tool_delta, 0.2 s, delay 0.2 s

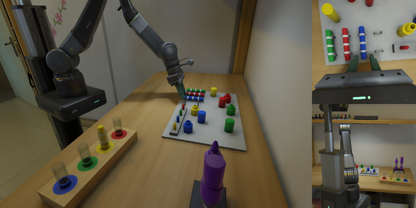R 118 335 770, 32 94 -11, -33 0 -94, 34. Base. Camera 370, -2 44 90, 100 5 0

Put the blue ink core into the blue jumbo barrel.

R497501507500500500500 B500500500
